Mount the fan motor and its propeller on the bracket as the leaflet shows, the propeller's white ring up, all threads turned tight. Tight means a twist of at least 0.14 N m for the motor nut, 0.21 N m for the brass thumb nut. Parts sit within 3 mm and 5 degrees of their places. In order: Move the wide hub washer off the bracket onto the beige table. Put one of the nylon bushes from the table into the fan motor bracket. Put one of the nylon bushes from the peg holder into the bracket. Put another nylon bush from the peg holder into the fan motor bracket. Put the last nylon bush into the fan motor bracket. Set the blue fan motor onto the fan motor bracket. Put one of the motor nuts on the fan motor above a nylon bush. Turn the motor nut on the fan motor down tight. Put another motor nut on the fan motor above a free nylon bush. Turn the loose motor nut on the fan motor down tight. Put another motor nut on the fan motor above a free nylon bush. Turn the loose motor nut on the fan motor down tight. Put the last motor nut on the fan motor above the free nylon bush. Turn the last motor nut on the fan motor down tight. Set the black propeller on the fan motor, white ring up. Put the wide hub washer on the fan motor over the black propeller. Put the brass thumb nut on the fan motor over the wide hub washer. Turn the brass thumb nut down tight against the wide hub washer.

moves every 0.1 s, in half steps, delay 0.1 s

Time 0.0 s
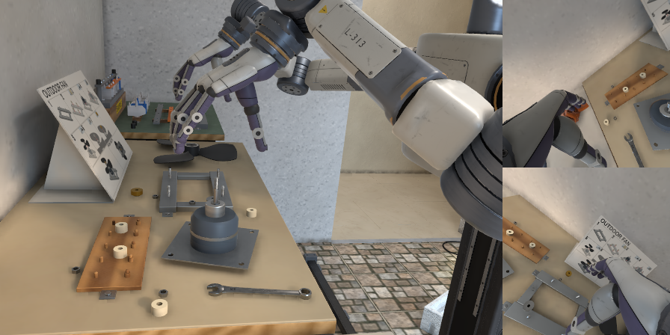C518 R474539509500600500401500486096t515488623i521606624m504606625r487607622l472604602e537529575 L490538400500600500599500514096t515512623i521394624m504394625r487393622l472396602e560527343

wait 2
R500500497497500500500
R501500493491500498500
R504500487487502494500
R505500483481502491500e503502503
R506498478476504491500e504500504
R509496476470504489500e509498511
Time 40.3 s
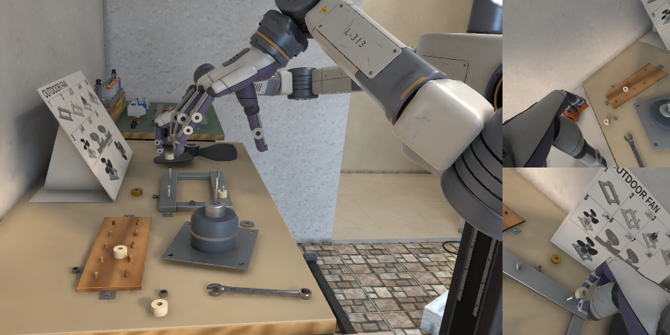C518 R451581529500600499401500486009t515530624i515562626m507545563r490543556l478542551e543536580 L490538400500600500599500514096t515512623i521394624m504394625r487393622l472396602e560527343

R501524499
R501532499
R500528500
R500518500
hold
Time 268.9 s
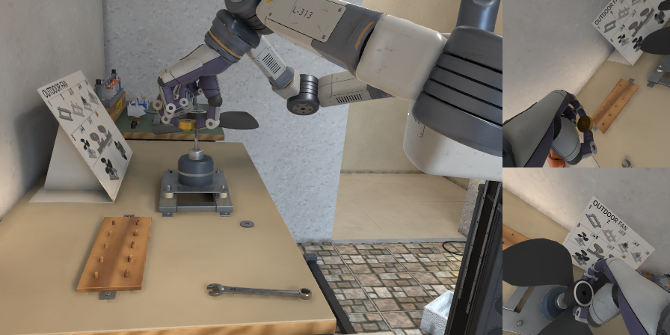C518 R470549515501600500400501501045t515516624i524576625m506577626r490543556l478542551e543542567 L476538417500600500598500479013t517473607i517435608m506455563r489457556l478458551e551509348

R500504500
hold
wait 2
R500504500
R501508499499500499500
R501512499
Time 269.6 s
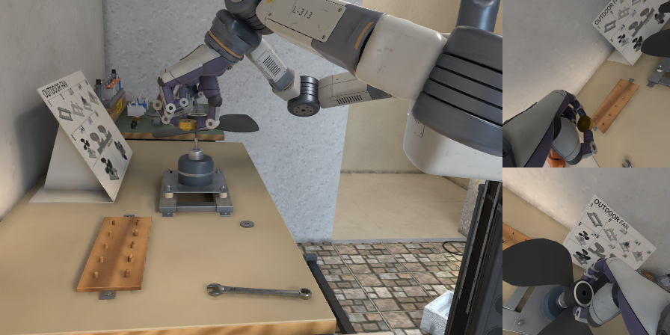C518 R470551514501600500400501501045t515516624i524576625m506577626r490543556l478542551e544544567 L476538417500600500598500479013t517473607i517435608m506455563r489457556l478458551e551509348

R500512500
R500514500
R500498500
hold
R499498501
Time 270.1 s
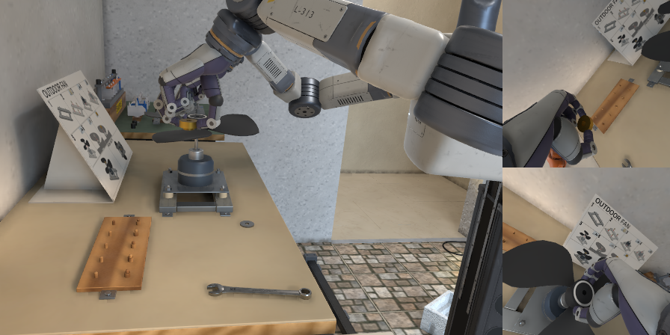C518 R471552514502600499400502501045t515516624i524576625m506577626r490543556l478542551e544544567 L476538417500600500598500479013t517473607i517435608m506455563r489457556l478458551e551509348

hold
hold
hold
hold
hold
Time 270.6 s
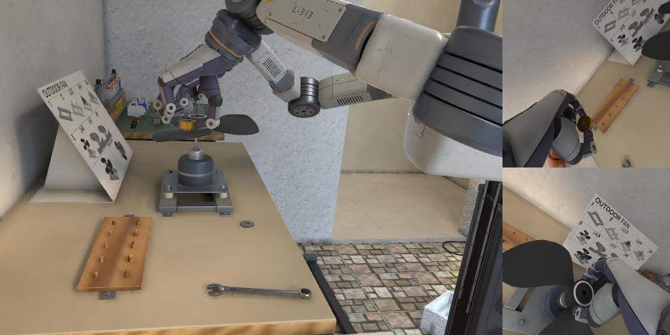C518 R471552514502600499400502501045t515516624i524576625m506577626r490543556l478542551e544544567 L476538417500600500598500479013t517473607i517435608m506455563r489457556l478458551e551509348

hold
R500500503
R500502503501500501500
R499506501
R500508500
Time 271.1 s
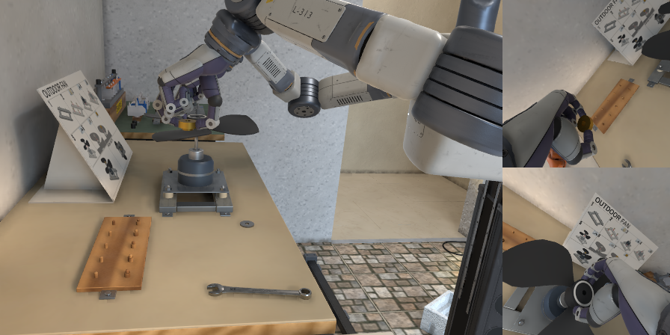C518 R470552515502600499400502501045t515516624i524576625m506577626r490543556l478542551e544544568 L476538417500600500598500479013t517473607i517435608m506455563r489457556l478458551e551509348

R500510500
R501510499
R501512499
R500512500
R500512500
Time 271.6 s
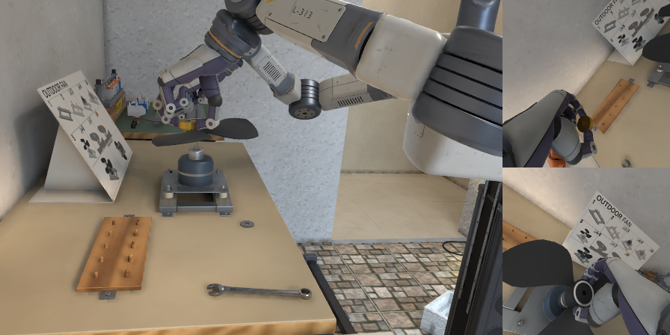C518 R470555515501600500400501501045t515516624i524576625m506577626r490543556l478542551e545546568 L476538417500600500598500479013t517473607i517435608m506455563r489457556l478458551e551509348

R500510500
R500512500
R500510500
R500510500
R500510500
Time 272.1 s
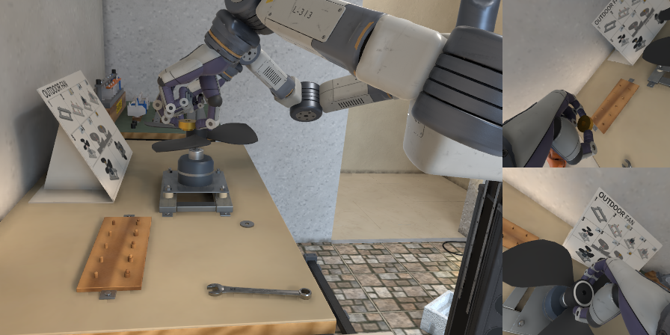C518 R470558515501600500400501501045t515516624i524576625m506577626r490543556l478542551e546548568 L476538417500600500598500479013t517473607i517435608m506455563r489457556l478458551e551509348

R500512500
R500512500
R501512499
R503510500
R501510501
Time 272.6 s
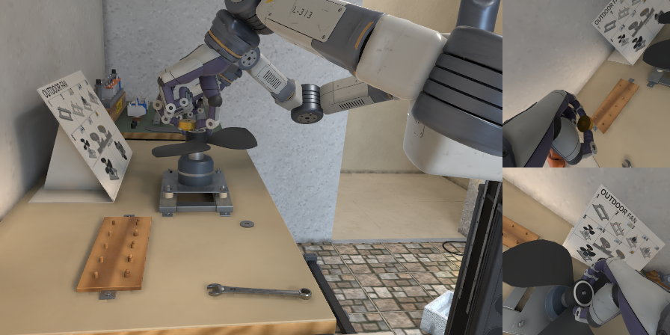C518 R470561515501600500400501501045t515516624i524576625m506577626r490543556l478542551e546549568 L476538417500600500598500479013t517473607i517435608m506455563r489457556l478458551e551509348

R500510500
R500512500
R500510500
hold
hold
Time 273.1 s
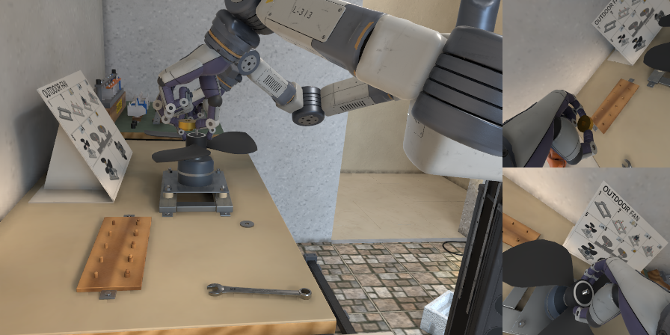C518 R470564515501600500400501501045t515516624i524576625m506577626r490543556l478542551e547551568 L476538417500600500598500479013t517473607i517435608m506455563r489457556l478458551e551509348

hold
Rt500508499i499496500m500496499
R500500500t500501500i500499500m500499500
Rt500498500i500502500m500502500
Rt500496500i500504500m500504500
Rt500493500i500509500m500509500r500499502l500499501
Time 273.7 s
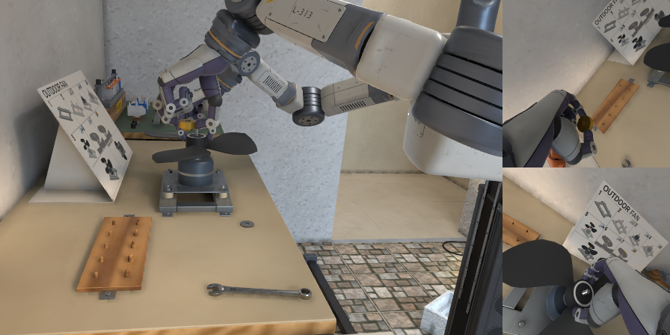C518 R470564515501600500400501501050t515514624i524578625m506579626r490543556l478542551e547551568 L476538417500600500598500479013t517473607i517435608m506455563r489457556l478458551e551509348

Rt500493500r500499504l500498504
Rt500496500i500505500l501497504
Rm500501499r500499506l501499505
R501494499
R501482499r500500503l500500503
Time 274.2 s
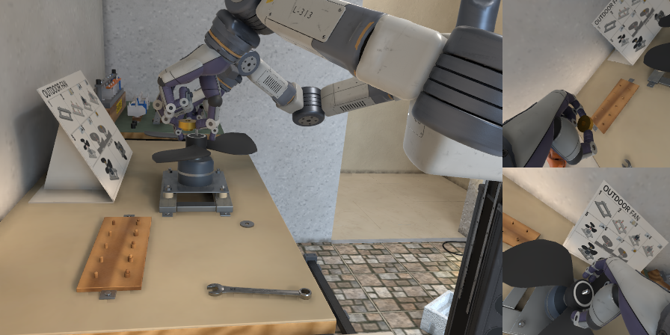C518 R470564515501600500400501501063t515508624i524585625m506585625r490541563l479540556e547551568 L476538417500600500598500479013t517473607i517435608m506455563r489457556l478458551e551509348

R505468494r500500502
R512456484r500500502l500500502
R524456468
R540466447r500500502
R548480438r500499501l501500501
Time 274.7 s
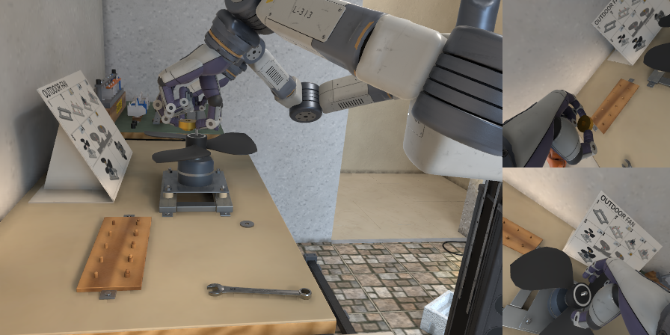C518 R475555509501600500400501501063t515508624i524585625m506585625r490541565l478540559e544548565 L476538417500600500598500479013t517473607i517435608m506455563r489457556l478458551e551509348

R545488438
R537492450
R529494462
R519496476
R509498487
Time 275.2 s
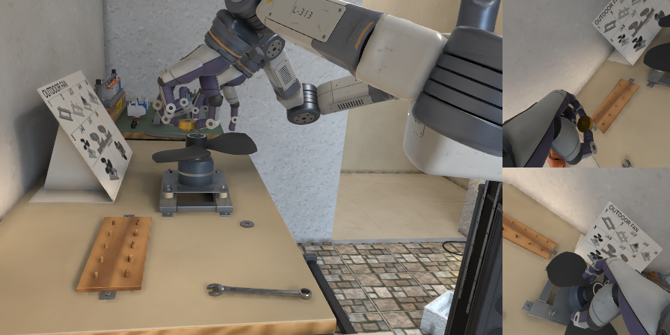C518 R483553497501600500400501501063t515508624i524585625m506585625r490540566l479539560e542548559 L476538417500600500598500479013t517473607i517435608m506455563r489457556l478458551e551509348

hold
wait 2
Rm500499500
Rt500496501i498505501m499489497
Rt500489501i495513501m499471483
Rt500483500i493517499m499463464
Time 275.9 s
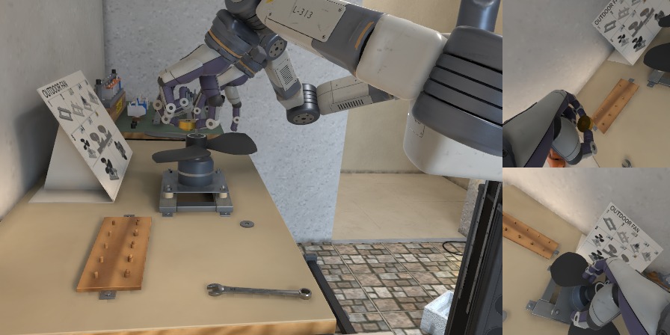C518 R484553497501600500400501501063t515506625i523588626m506579623r490540566l479539560e541548559 L476538417500600500598500479013t517473607i517435608m506455563r489457556l478458551e551509348

Rt500484498i493514497m500472458
Rm501486471
hold
Rm501498493
hold
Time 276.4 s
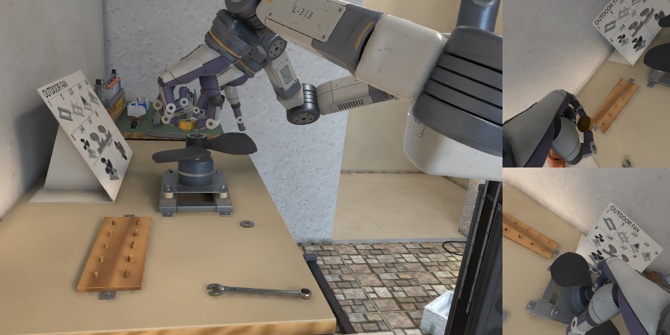C518 R484553497501600500400501501071t515488623i515605624m506544579r490540566l479539560e542548559 L476538417500600500598500479013t517473607i517435608m506455563r489457556l478458551e551509348

Rm500500496
hold
hold
R501500499t500501501i500498501
R511500485t501512502i500483499e497494500
R521500471499498501500i500482498e493484499
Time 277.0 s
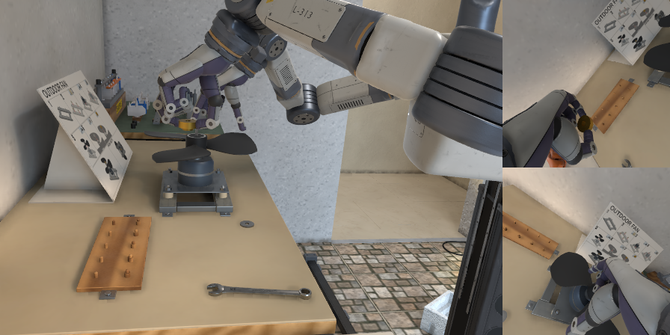C518 R484553496501600500400501501071t515488623i515605624m506544575r490540566l479539560e542548559 L476538417500600500598500479013t517473607i517435608m506455563r489457556l478458551e551509348

R535498453t500514501i500486496e489472498
R544500443500496500500i501487484e484460494
R551512433500496500500i501489486e483454492
R552530431500496500500t500501497i501490488e483452492
R545558441500496500500t500505493i500498496e489462498
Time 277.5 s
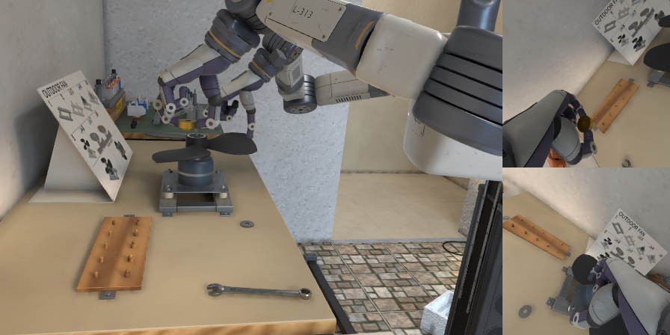C518 R495555482500600500400500499041t515504625i516576608m506544575r490540566l479539560e538538558 L476538417500600500598500479013t517473607i517435608m506455563r489457556l478458551e551509348

R532582456500494500500t501510485i500498499e499498499
R523600469t501511484e508534497
R520604475499494499500t501509487e514552494
R517600478t499499503i500498500m500500499
R516592479500496500500t499498501i500501500
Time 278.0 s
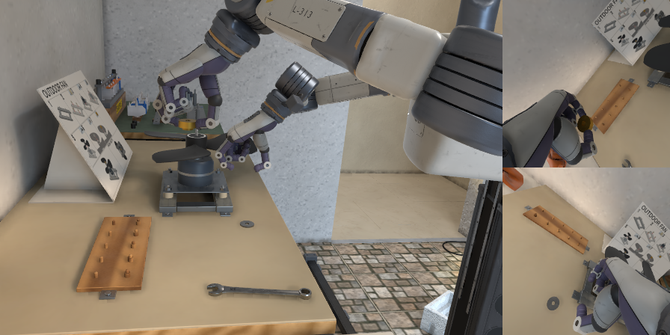C518 R501578473500600500400500494027t516517608i516574607m506544575r490540566l479539560e539544556 L476538417500600500598500479013t517473607i517435608m506455563r489457556l478458551e551509348

R513580482499496501500t500502498i500501500
R511568485i500501500
R507550490499498501500
R505536491500498500500
R503520497
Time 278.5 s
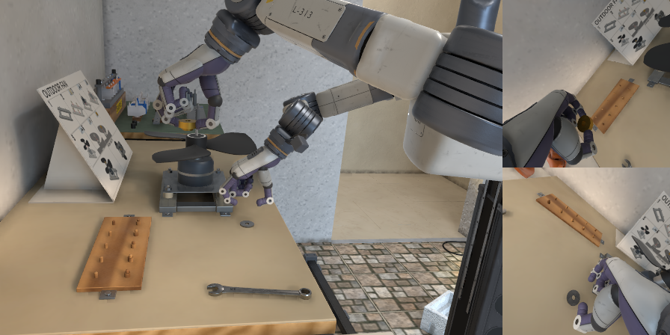C518 R503594470500600499400500492025t516519606i516575607m506544574r490540566l479539560e542553555 L476538417500600500598500479013t517473607i517435608m506455563r489457556l478458551e551509348

hold
hold
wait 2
R501514499e499498501
R503528500501500501500
R503538500
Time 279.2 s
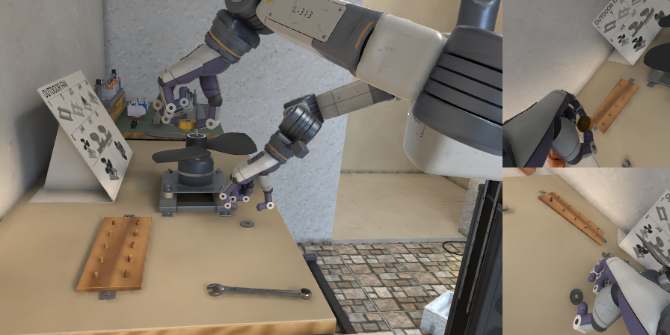C518 R504597469500600499400500492025t516519606i516575607m506544574r490540566l479539560e543554555 L476538417500600500598500479013t517473607i517435608m506455563r489457556l478458551e551509348

R503538500
R501532501
R501524501
hold
hold
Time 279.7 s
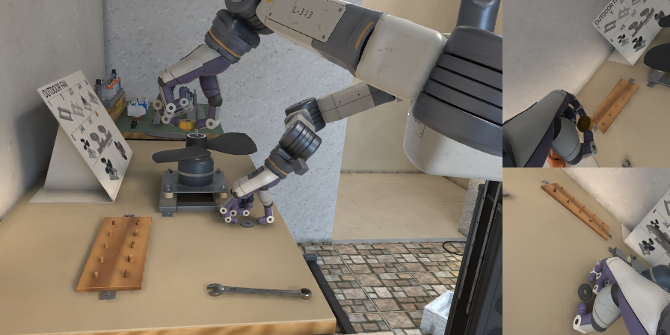C518 R504604470499600500400499492025t516519606i516575607m506544574r490540566l479539560e544557555 L476538417500600500598500479013t517473607i517435608m506455563r489457556l478458551e551509348

Rt500504500i500495500
hold
hold
Rt501502500i501496501
Ri501496501
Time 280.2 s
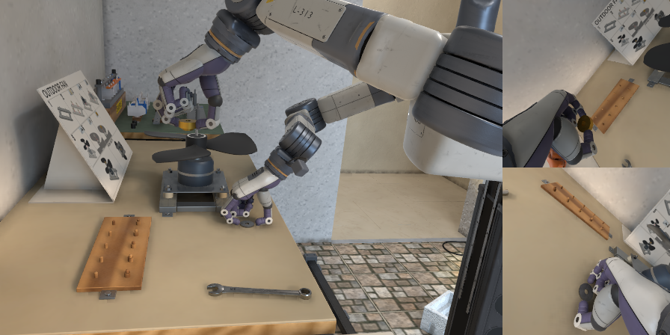C518 R504604470499600500400499492020t516522606i517570607m506544574r490540566l479539560e544557554 L476538417500600500598500479013t517473607i517435608m506455563r489457556l478458551e551509348

Rt501503500i501496500
Rt500503500i500495500
Rt500504500i500495500
R500502500t500501500i500499500
Rt500503499i500497499m500500499r500501498l500500499
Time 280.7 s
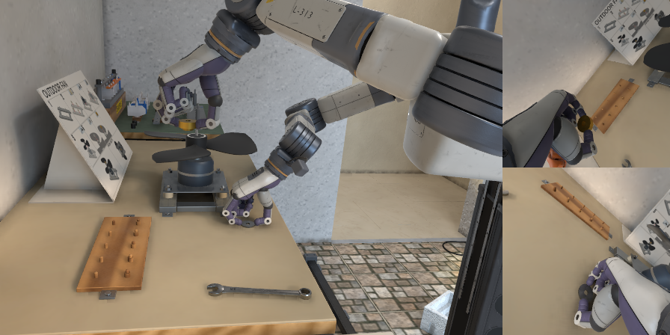C518 R504604470499600500400499492015t517524607i517565608m506543574r490540566l479539560e544557554 L476538417500600500598500479013t517473607i517435608m506455563r489457556l478458551e551509348

Rm500500497r500500497l500500497
Rt501504499i501495499
Rm500500497r500500497
Rt500505498i501494498m500500498l500500498
hold
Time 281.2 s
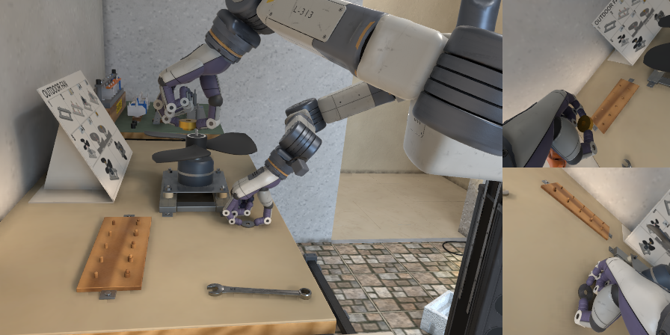C518 R504604470499600500400499492014t517525607i518566608m506544570r490540562l479539557e544557554 L476538417500600500598500479013t517473607i517435608m506455563r489457556l478458551e551509348

Rt500506497i501493497m500500497r500501498l500501498
hold
Rt500507497i501492497m500500497r500501498l500501498
R499496501
R499484501t501509496i502491496m500501498r500501498l500500498
R496462504
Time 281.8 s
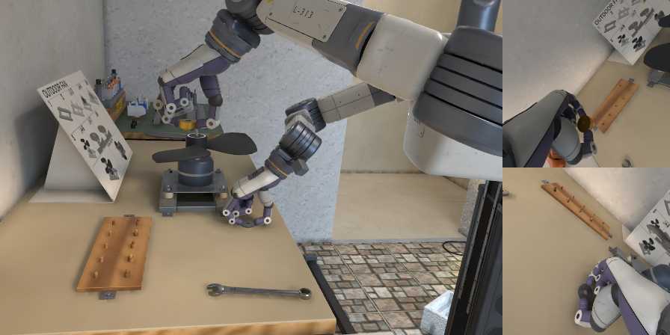C518 R504603470500600500400500492014t517526607i517566608m506544566r490541559l478541554e544557554 L476538417500600500598500479013t517473607i517435608m506455563r489457556l478458551e551509348

R492442509500498500500t501510496i502489495m500501498r500501498l500501498
R484424518e485458516
R479412526m500500498r499501498e484448521
R473402532e486444525
R472396534501498499500e487444523
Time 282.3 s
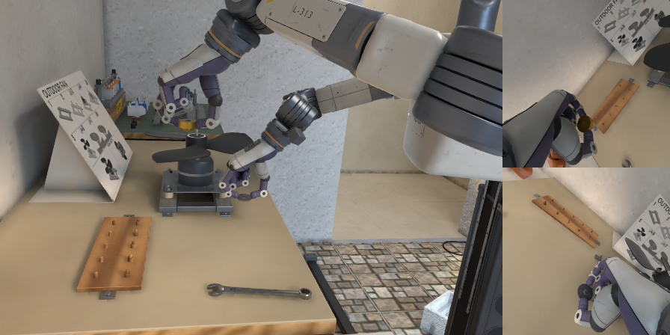C518 R500584474499600500400499491014t517526607i518566608m506545563r490543557l478542551e541547559 L476538417500600500598500479013t517473607i517435608m506455563r489457556l478458551e551509348

R471394538e490442526
R469394540500496500500e493440526
R464400546
R454412556
R445434569500498500500
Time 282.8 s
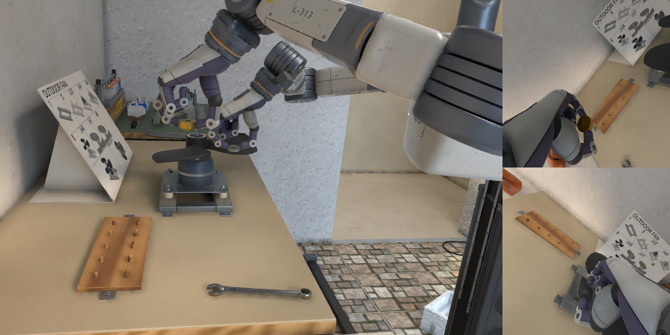C518 R492559485500600500401500489014t517526607i518566608m506545563r490543556l478542551e540533566 L476538417500600500598500479013t517473607i517435608m506455563r489457556l478458551e551509348

R437464581 Lt501496498i501505499
R430486588500498500500
R430496588500498500500
R437500581
R447500570500498500500
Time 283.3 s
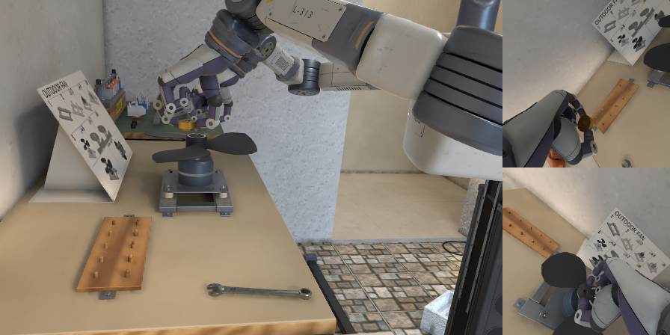C518 R477554504500600500401500487014t517526607i518566608m506545563r490543556l478542551e544530574 L476538417500600500598500479012t517472606i518434609m506455563r489457556l478458551e551509348

R459500554
R468500541
R480500525e505490510
Re502494504
hold
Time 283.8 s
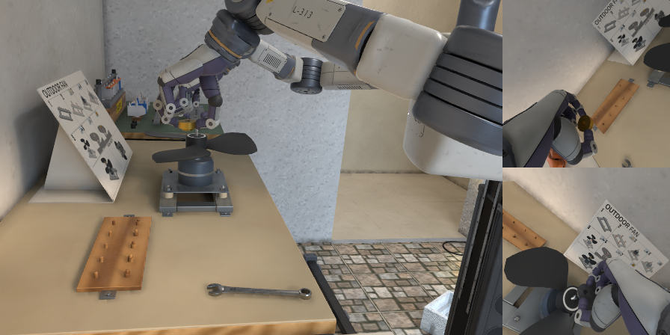C518 R469554515500600500401500486014t517526607i518566608m506545563r490543556l478542551e546530578 L476538417500600500598500479012t517472606i518434609m506455563r489457556l478458551e551509348

hold
hold
R503516500486500498500
R507528501473500497500
R509534502474500496500
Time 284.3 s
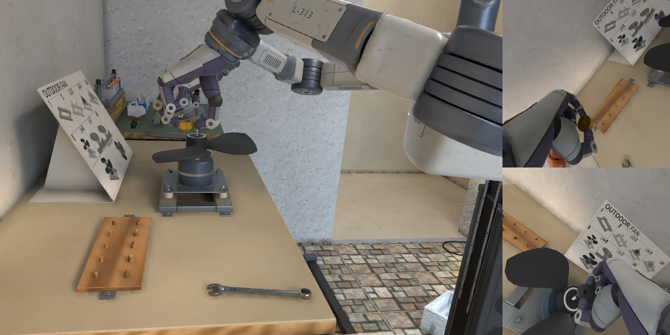C518 R469557515501600492401500486014t517526607i518566608m506545563r490543556l478542551e548533580 L476538417500600500598500479012t517472606i518434609m506455563r489457556l478458551e551509348

R506526500484500496500
R501516499493500499500
Lt500497499i501506497
hold
hold
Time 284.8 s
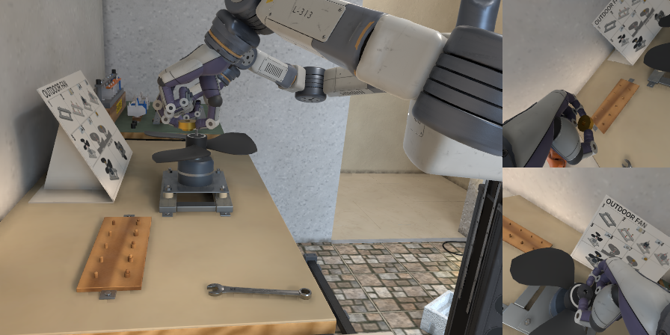C518 R470560515502599484401500486014t517526607i518566608m506545563r490543556l478542551e550536582 L476538417500600500598500479012t517472606i518434608m506455563r489457556l478458551e551509348

hold
Rt500510495
hold
R501500499
hold
R501504499
R500508500
R500512500
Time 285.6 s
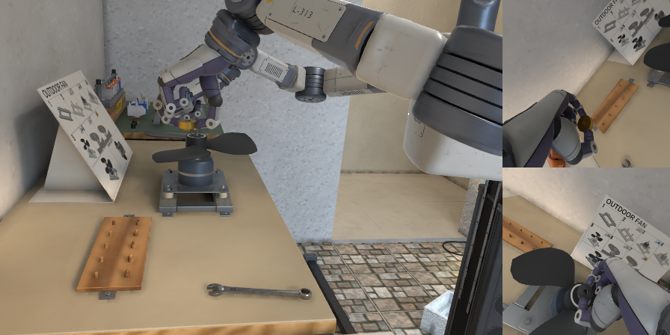C518 R470561515502599484401500486014t517526607i518566608m506545563r490543556l478542551e550537582 L476538417500600500598500479012t517473607i518434608m506455563r489457556l478458551e551509348

R500512500
R500510500
R500510500
R500510500
R500510500
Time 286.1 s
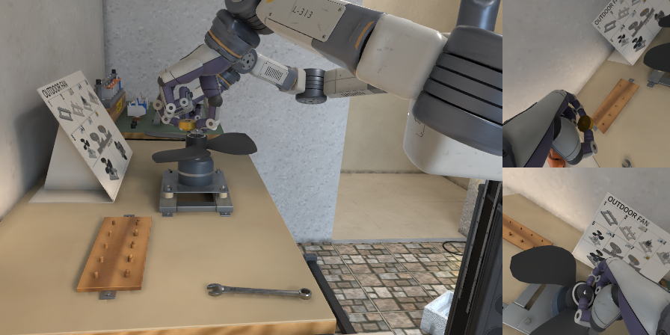C518 R470564514503599485401500486014t517526607i518566608m506545563r490543556l478542551e551538582 L476538417500600500598500479012t517473607i518434608m506455563r489457556l478458551e551509348

R500510500
R500510500
hold
hold
hold
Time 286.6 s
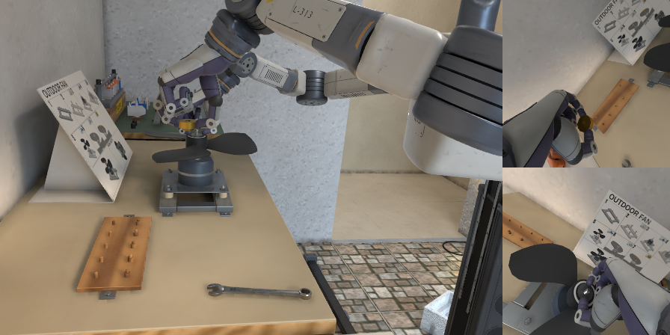C518 R470565514502599484401500486014t517526607i518566608m506545563r490543556l478542551e551539582 L476538417500600500598500479012t517473607i518434608m506455563r489457556l478458551e551509348

hold
R500504500t499506497i501493497 L498502517
R501502501t500501500i500499500 L498506538
R500490503t500498500i500502500 L496510561
R502476507t500496500i500504500 L494512575500498500500
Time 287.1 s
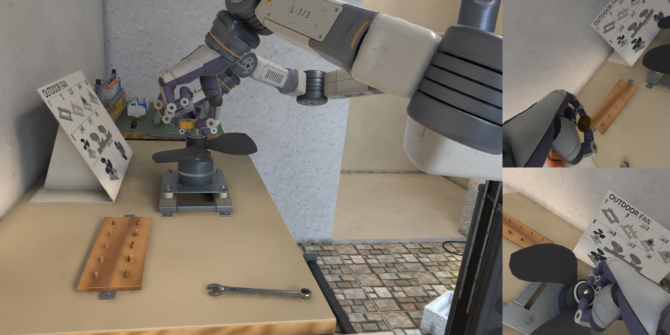C518 R470565515502599485401500486014t517526607i517566608m506545563r490543556l478542551e551539582 L476539421500600500598500479012t517473607i518435608m506455563r489457556l478458551e547509351

R508462518t499493500i499508500m500500502r500499501l500499501 L491512590
R520458534503504500500t499495500i499506500m500499506r500498504l500500503 L492514601
R532462559506508500500m500498507r500499504l501498505e530474544 L492514607500498500500e434484570
R542464576506510500500t500500499m500499507r501497504l501499503 L492516609
R548466590506510500500m500500505r500499506l501498504 L492514609
